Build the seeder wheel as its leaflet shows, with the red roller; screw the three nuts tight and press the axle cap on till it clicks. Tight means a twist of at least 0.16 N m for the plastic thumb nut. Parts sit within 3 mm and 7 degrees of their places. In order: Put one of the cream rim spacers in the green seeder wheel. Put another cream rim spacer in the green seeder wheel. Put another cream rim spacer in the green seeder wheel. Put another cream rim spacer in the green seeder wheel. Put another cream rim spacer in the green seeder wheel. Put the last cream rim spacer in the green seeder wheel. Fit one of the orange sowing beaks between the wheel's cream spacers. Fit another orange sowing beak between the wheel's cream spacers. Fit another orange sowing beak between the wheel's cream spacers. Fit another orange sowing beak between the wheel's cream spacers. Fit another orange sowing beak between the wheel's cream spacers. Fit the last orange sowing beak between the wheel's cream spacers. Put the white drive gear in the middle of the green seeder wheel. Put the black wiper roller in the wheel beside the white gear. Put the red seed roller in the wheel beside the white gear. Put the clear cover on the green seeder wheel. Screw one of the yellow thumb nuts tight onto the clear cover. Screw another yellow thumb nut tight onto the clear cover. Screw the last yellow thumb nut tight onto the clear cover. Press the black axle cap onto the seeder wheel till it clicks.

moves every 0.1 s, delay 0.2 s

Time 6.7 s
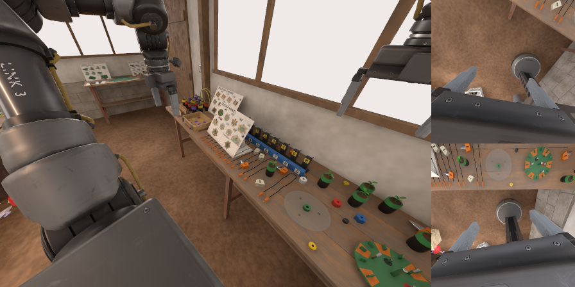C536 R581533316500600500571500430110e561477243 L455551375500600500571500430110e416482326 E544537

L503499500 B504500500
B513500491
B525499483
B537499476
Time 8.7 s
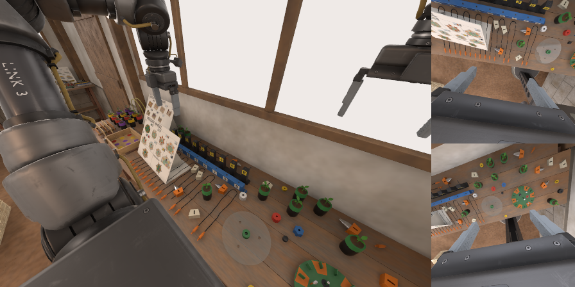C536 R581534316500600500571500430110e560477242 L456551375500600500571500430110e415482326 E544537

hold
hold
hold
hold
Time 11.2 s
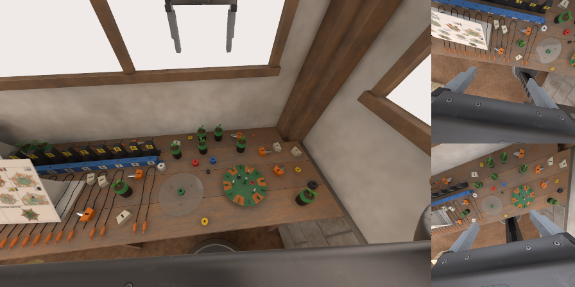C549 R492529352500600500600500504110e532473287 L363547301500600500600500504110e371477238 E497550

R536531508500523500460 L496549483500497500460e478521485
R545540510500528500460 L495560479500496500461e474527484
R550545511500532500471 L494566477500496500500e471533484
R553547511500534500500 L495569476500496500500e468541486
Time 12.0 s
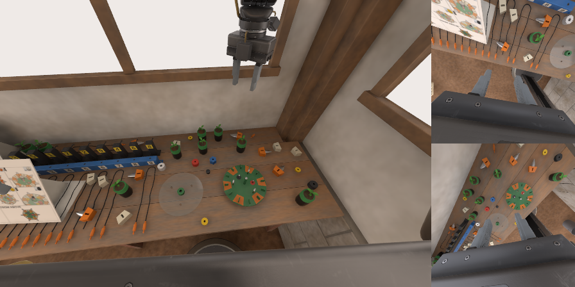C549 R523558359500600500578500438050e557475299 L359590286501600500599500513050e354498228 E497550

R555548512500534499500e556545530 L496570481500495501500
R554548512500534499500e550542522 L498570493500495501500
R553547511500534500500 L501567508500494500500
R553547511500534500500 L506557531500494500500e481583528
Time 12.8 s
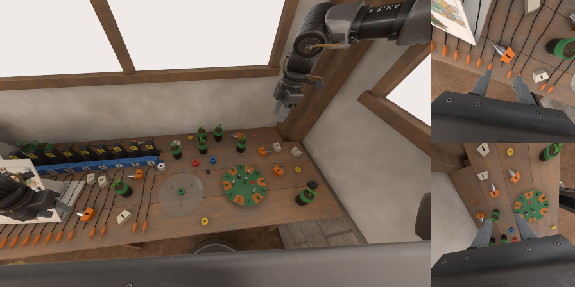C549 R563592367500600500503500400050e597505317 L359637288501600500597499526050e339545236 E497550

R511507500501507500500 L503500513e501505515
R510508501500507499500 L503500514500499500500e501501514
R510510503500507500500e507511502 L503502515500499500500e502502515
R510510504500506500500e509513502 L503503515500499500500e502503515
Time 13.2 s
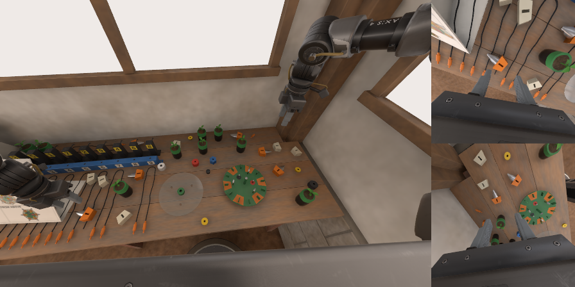C549 R570599368500600500487500401050e602509318 L361640298500600500596500529050e339558244 E497550

R511510503500506500500e510513501 L503502515e502502514
R512509501500507500500 L504501514500499500500e503503516
R515512502500509500500 L504502518e504504520
R528525506500518500500 L509505538500498500500e509506538
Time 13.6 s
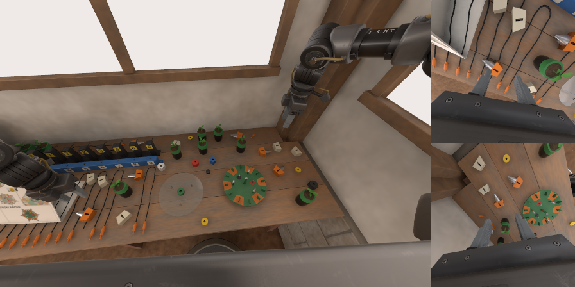C549 R574603369500600500478500402050e604514318 L362641303500600500595500530050e340559249 E497550

R543540510500527500500 L513507557500496500500e515504554
R553548513500533500500 L515506565500496500500e520498562
R555549514500534500500e519543501 L514505557500497501500e520494554
R554547511500534500500e515545501 L510503541501498501500e517493539
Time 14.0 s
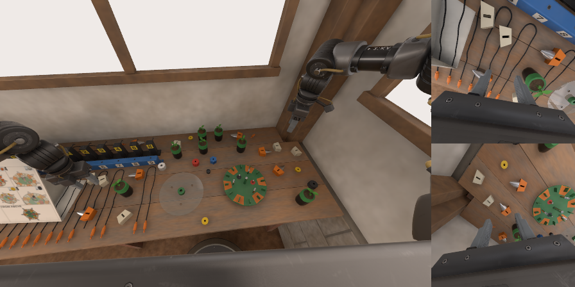C549 R585611372500600500457500410050e610521319 L366643317501600500595499533050e344561264 E497550

R551545509501533500500 L505502525501498501500e512495525
R545539508501529499500 L502501511e506496512
R537533507501524499500
R527524506501518500500
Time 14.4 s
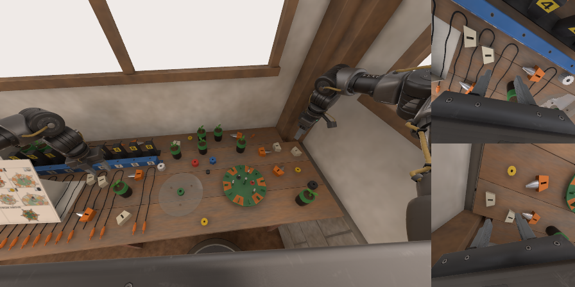C549 R605631375499600499421499438050e614538319 L369644334500600500593500536050e350559280 E497550

R518516505501512500500
R509507503
hold
R500500499500500500500
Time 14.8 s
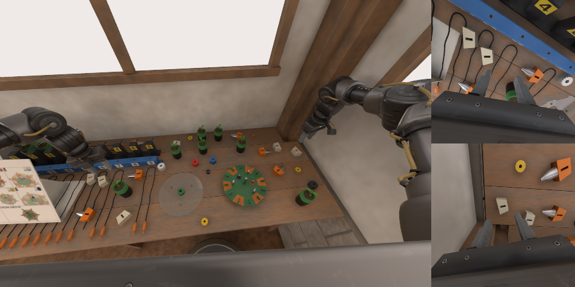C549 R618642378500600500407500463050e614548320 L370645335500600500593500536050e351558281 E497550

hold
R500500500
hold
hold
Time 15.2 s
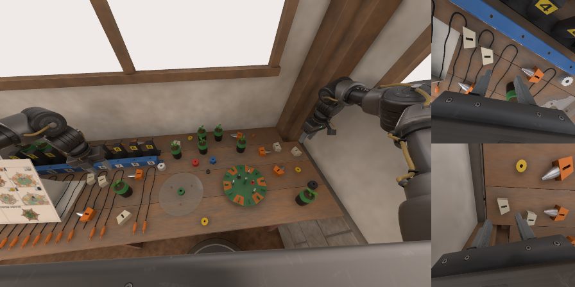C549 R618642378500600500407500463050e614549321 L370645335500600500593500536050e351558281 E497550

hold
R499509500 L492507499500497499500
R499520500500500499500 L484515498500493499500e498500497
R498533499 L474526496499488500500e499503497
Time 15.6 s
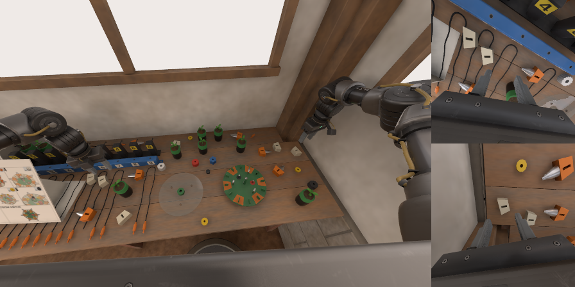C549 R618642378500600500407500463050e614549321 L370645335500600500593500536050e351558281 E497550

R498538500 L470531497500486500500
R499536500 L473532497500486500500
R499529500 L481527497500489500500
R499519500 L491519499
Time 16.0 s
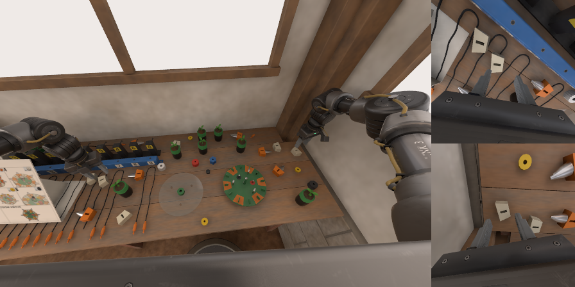C549 R618655378501600500407500463050e611556322 L359655334500600500586500551050e351560280 E497550

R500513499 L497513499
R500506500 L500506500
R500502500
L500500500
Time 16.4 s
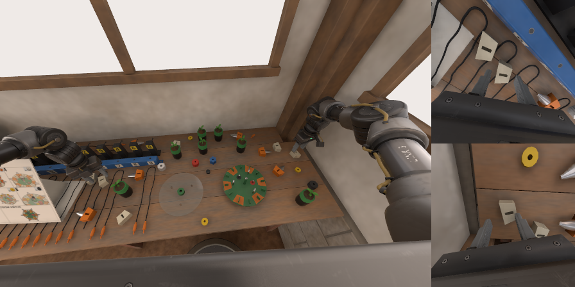C549 R617662378500600500407500463050e608563323 L356662334501600499582500557050e352564281 E497550

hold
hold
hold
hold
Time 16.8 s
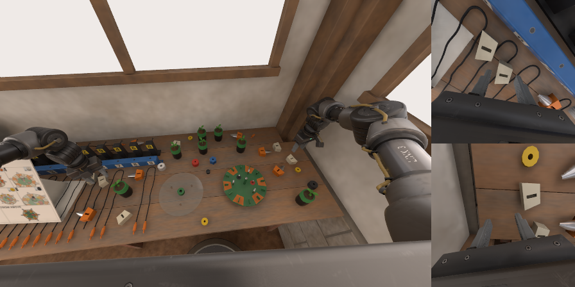C549 R617663378501600500407501463050e608563323 L356663334500600499582500557050e352565281 E497550

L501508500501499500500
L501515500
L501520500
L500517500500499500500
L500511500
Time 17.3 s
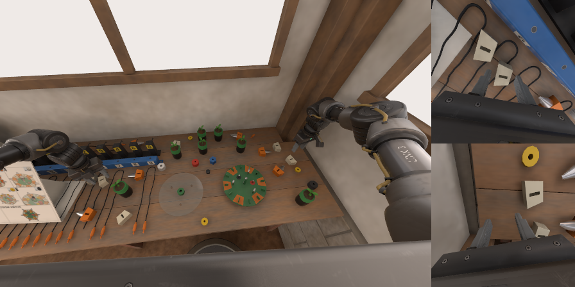C549 R617663378500600500407500463050e607563323 L356665334500600500582500558050e352566281 E497550

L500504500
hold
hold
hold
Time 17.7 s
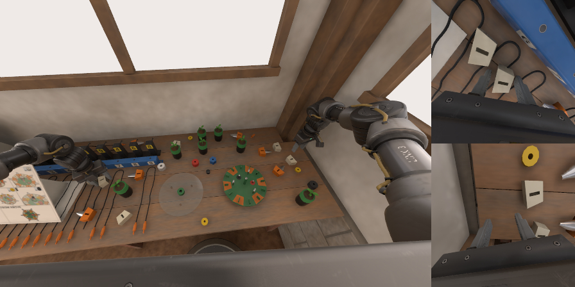C549 R617663378501600500407501463050e608563323 L356670334500600500581500558050e353569282 E497550

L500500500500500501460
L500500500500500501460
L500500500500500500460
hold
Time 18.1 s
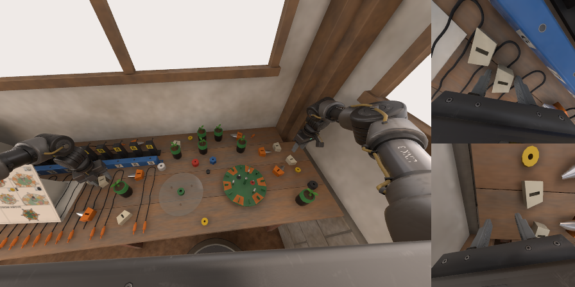C549 R617663378501600500407501463050e608563323 L356670334500600500581500558050e353569282 E497550

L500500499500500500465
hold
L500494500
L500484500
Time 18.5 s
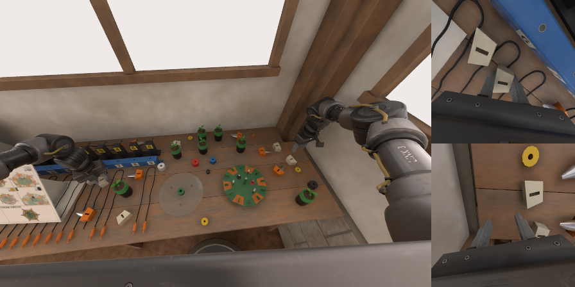C549 R617663378501600500407501463050e608563323 L356670334500600500581500558031e353569282 E497550

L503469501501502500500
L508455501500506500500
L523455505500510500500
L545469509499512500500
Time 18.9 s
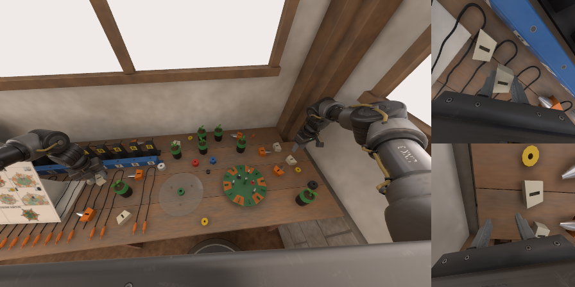C549 R617663378501600500407501463050e608563323 L357665334500600501582500558031e352566280 E497550

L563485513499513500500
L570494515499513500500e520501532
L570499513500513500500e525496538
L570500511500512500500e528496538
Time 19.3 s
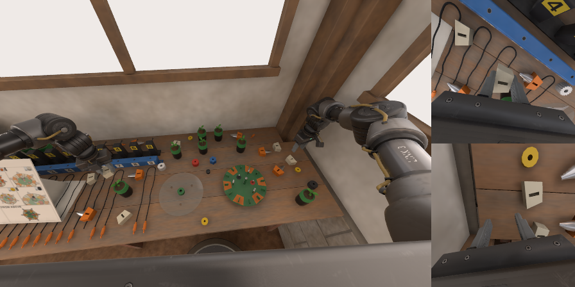C549 R617663378501600500407501463050e608563323 L375651338499600501590500543031e353561284 E497550

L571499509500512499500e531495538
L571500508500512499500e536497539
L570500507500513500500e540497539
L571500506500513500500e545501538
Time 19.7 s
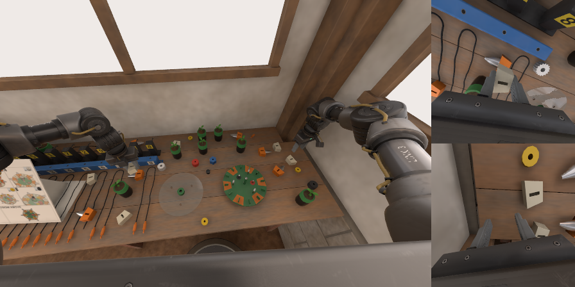C549 R617662378501600500407501463050e608563323 L403651342500600501596500527031e364560299 E497550

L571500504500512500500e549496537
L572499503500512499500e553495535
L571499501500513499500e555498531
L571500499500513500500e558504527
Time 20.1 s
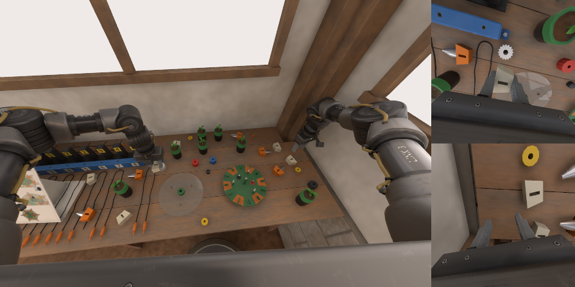C549 R617663378501600500407501463050e608563323 L431651344499600501599500510031e381559313 E497550

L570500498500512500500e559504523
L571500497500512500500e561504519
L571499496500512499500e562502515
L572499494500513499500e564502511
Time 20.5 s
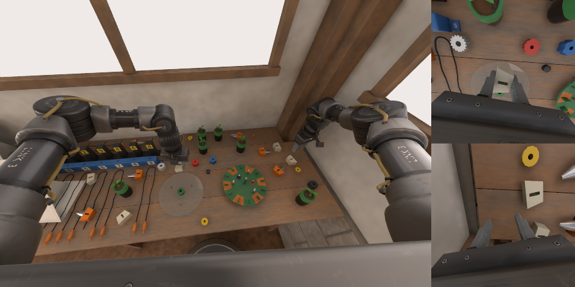C549 R617663378501600500407501463050e608563323 L459651343499600500600501493031e404559324 E497550

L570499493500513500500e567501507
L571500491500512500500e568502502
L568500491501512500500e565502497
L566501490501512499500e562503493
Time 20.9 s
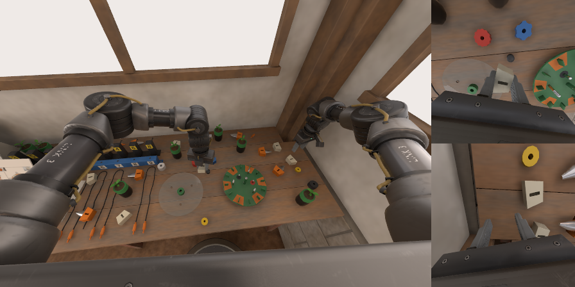C549 R617662378501600500407501463050e608563323 L487651341500600500597500476031e429560329 E497550

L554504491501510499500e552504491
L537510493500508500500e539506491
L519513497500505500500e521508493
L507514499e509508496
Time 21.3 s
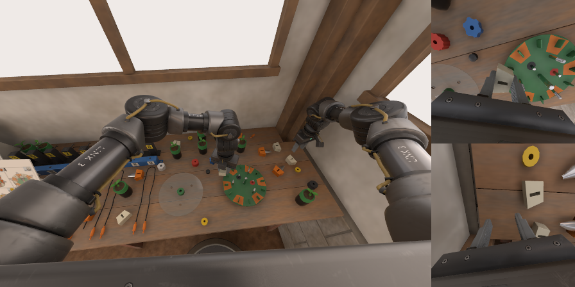C549 R617663378500600500407500463050e607563323 L511652337500600501592500462031e453561327 E497550

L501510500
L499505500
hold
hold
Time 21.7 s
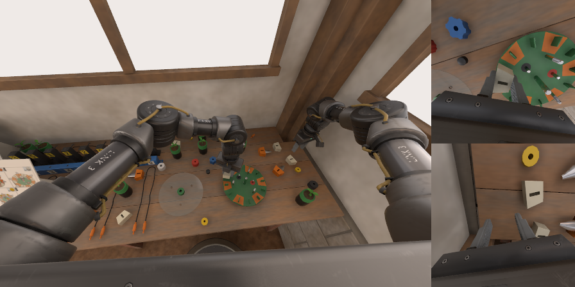C549 R617662378501600500407500463050e608563323 L514657337500600500591500459031e460564325 E497550

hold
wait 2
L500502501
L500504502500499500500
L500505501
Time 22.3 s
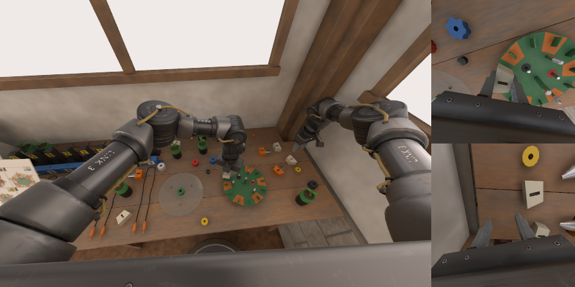C549 R617662378500600500407500463050e608563323 L514657337500600500591500459031e460564325 E497550

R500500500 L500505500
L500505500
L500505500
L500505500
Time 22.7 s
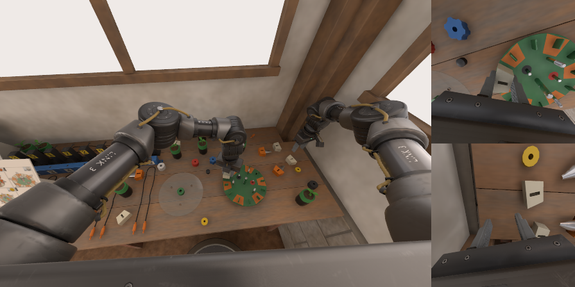C549 R617662378500600500407500463050e608563323 L514659337500600500592500460031e460565324 E497550

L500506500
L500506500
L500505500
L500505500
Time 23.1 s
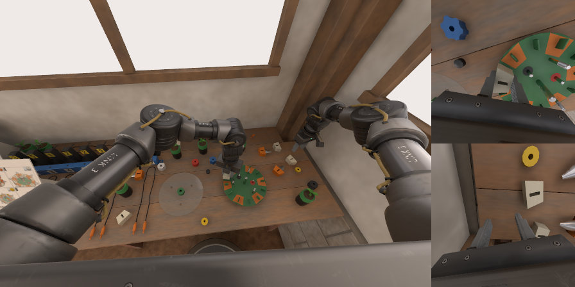C549 R617662378501600500407500463050e608563323 L514661337500600500592500460031e461567324 E497550

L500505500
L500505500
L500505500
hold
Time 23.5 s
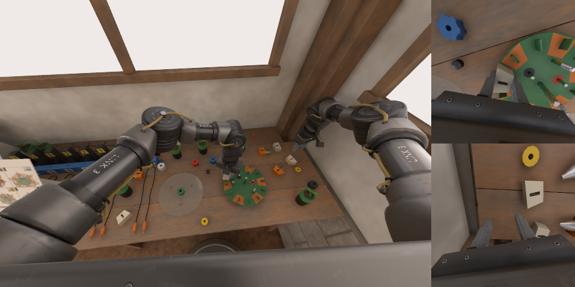C549 R617662378500600500407500463050e608563323 L514663337500600500592500460031e461568324 E497550

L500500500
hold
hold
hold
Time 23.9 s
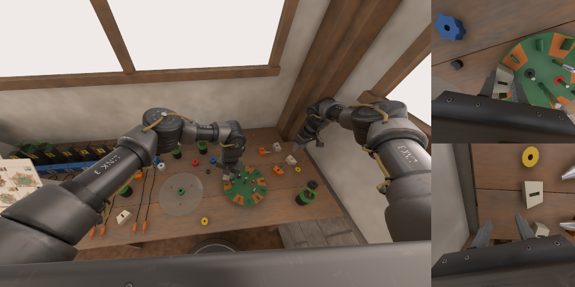C549 R617662378501600500407501463050e608563323 L514664338500600500592500460031e461569324 E497550

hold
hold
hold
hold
